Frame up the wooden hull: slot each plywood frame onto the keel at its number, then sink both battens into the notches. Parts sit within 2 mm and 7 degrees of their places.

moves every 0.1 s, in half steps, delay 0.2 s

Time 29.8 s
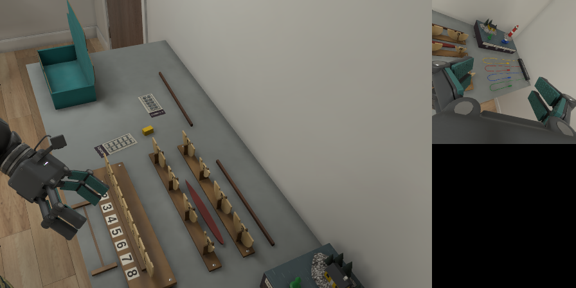C543 R456654365581549469489460409112e369527326

hold
B500500505
B500500518
R500500504 B500500535
B500500549
B500500560
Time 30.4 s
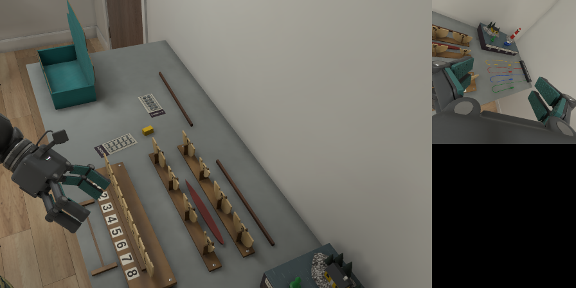C543 R457654371582549472493460409112e371527328

B500500565
R498500502 B500500564
B500500559
B500500549
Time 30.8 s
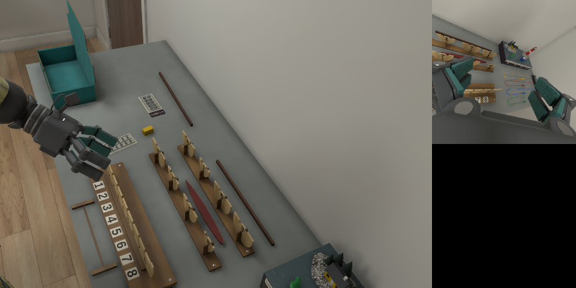C543 R457654404586549487510460409112e380527344

R500498498 B500500534
B500500517
R500498496
R500500496
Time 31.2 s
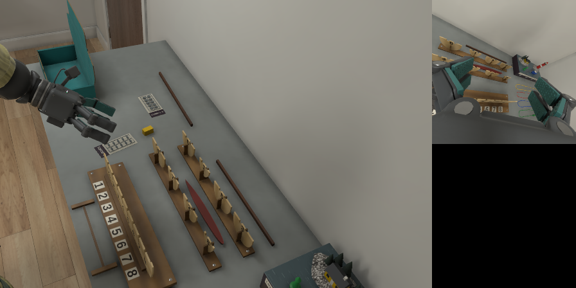C543 R454654427587549499521460411112e386527359

R500500498
hold
hold
hold
hold
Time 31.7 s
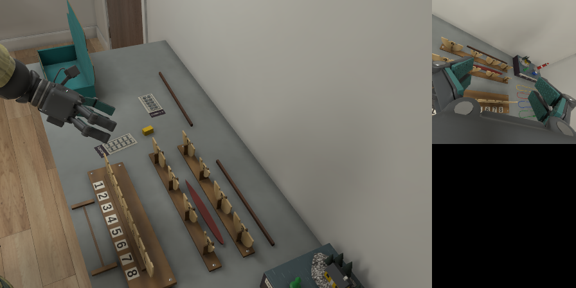C543 R454654426587549499522460411112e386527360

R503500506
R509498511502502500500
R514498517504504500500e517508506
R518498520506506497500e525512510
R525498526508508497500e527516513
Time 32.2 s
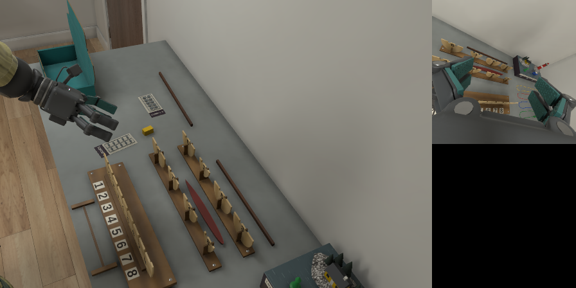C543 R455653428587549499521461410112e387527360

R527498534510510499500e532518517
R532498537510512497500e536522519
R536500541510512497500e540526522
R538502544512514499500e545528524
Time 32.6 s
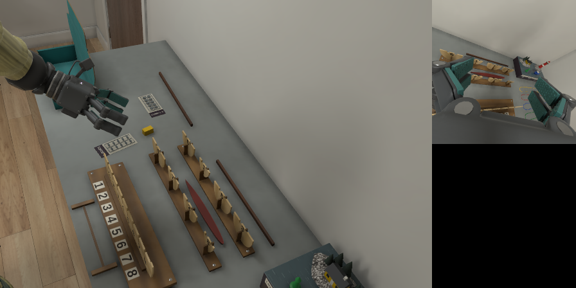C543 R461653434588548495514466407112e393530363

R541502546514516499500e548532523
R543504546516516498500e551536525
R545508546516518498500e553540527
R547510546516522498500e555546529
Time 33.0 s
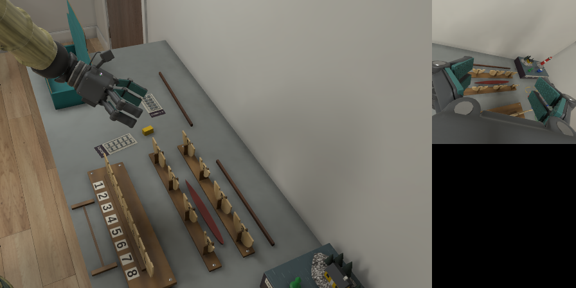C543 R470654444587548490502475403112e403537369

R547514546516522500500e555552527
R546516542516524500500e555552525
R544518538516526502500e555556525
R544522536516526502500e553558525
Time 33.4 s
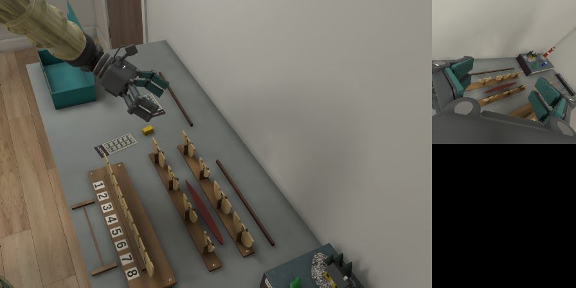C543 R480656454585550481485487402112e415547375

R545526530516528502500e552562523
R543530524515530505500e550564521
R540534520515530505500e548566519
R540536516515530505500e544566518
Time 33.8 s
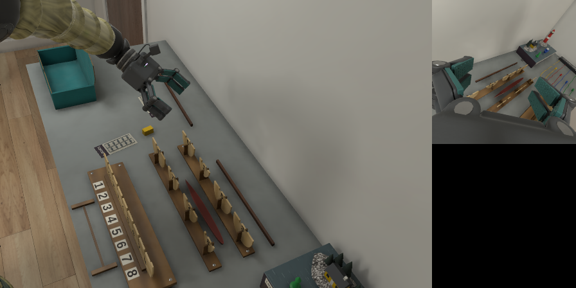C543 R490662461577555469464498407112e427560381

R537536512513530507500e542564516
R533538507511528507500e540564514
R530540501509528507500e535564513
R530542497509528507500e533564511
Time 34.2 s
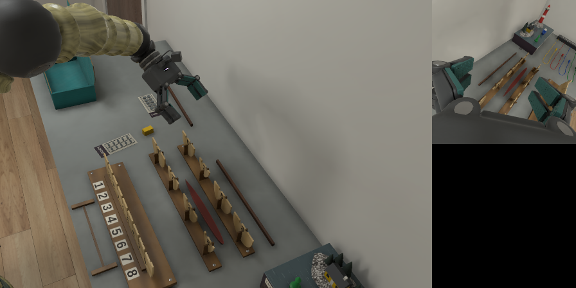C543 R499670464566562457443504418112e437575385

R528540495507528507500e529560509
R524538494507526507500e525556510
R519538490505524508500e523554506
R517534488505522506500e520550504
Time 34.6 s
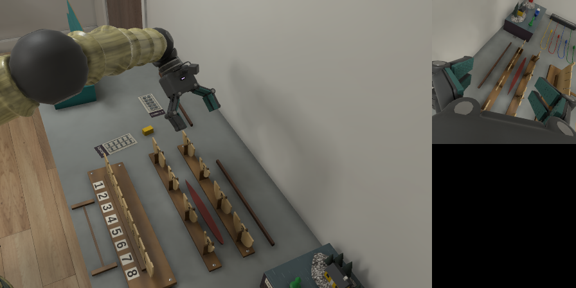C543 R505679464551569448426504433112e444589388

R515532488505520506500e517542504
R511528489503518506500e514538503
R509524491503516506500e512534503
R507520493500512504500e508528503
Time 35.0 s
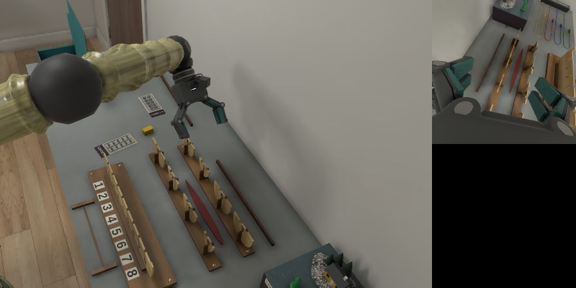C543 R509686461538573443415502447112e448599389

R505514493500508502500e506520501
R502510496500506502500
R500504498
R500500500500502500500
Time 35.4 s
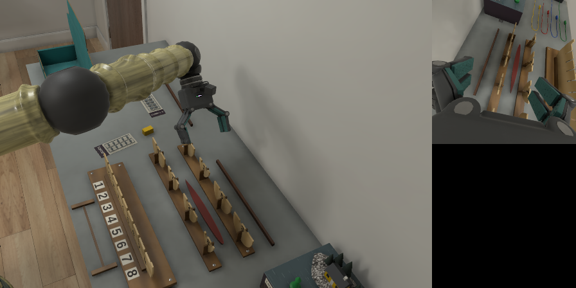C543 R510691460531574440411500454112e451606389

hold
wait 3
R498498502
hold
hold
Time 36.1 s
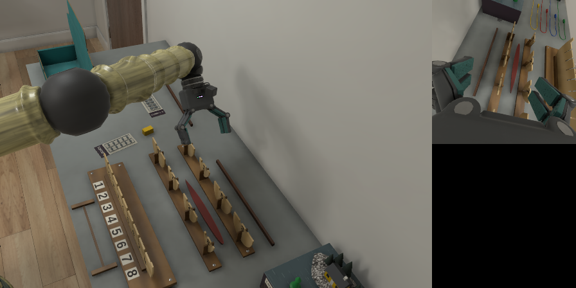C543 R511691460530574440410500456112e451607390

R498502500500500500460
R496518500500500500460
R494538501500500500460
R494554501500500500460
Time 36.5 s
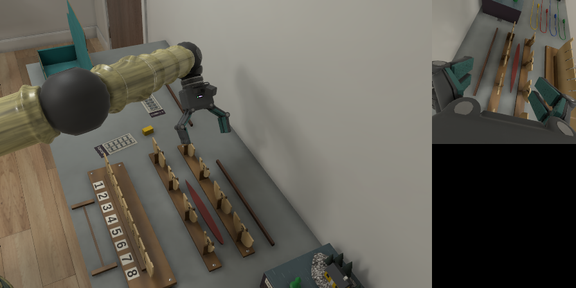C543 R510691460530574440410500456112e451607390

R494562499500500500460
R496560498500500500464
R498552500
R500542500
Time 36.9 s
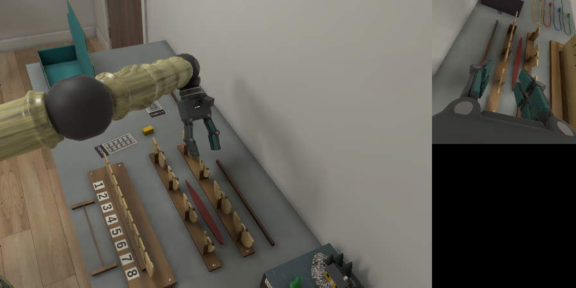C543 R509702460530574440410500456046e452612391

R500530500
R500516500
hold
R498498500
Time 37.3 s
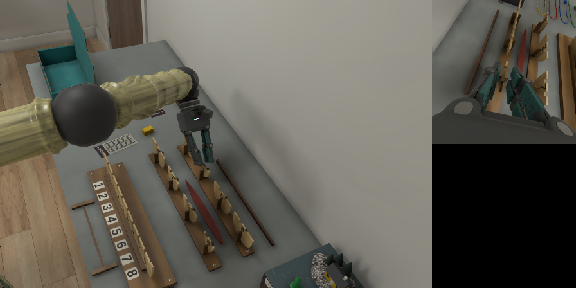C543 R509712460529574440410499456022e452617393

hold
hold
hold
R500498498
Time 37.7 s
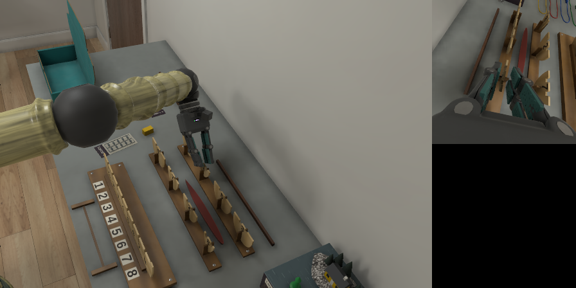C543 R509712460529574440410500456022e453617393

R500496498500500500478
hold
hold
hold
hold
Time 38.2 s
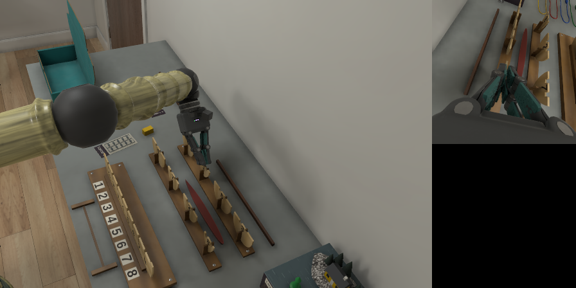C543 R509712459529574440410500456004e453617393

hold
R498480500
R498456500
R496430498
R492418497500496500500
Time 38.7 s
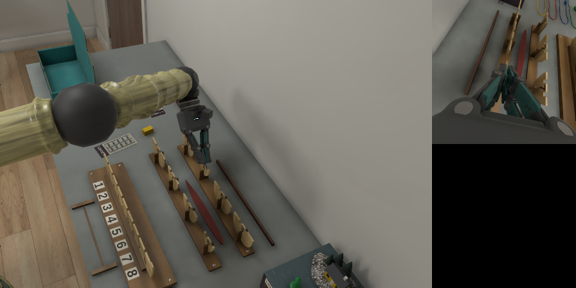C543 R509709459530574440410500456003e452616392

R476420496500484502500
R457434494500474500500e495444448
R447460491500468500500
R445486491500464500500
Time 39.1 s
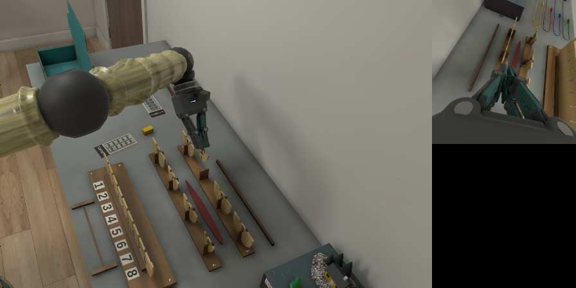C543 R505693459534575443415500448003e451606387

R443500491500462500500
R441500492498464502500
R441498490500464502500
R443500489500464500500
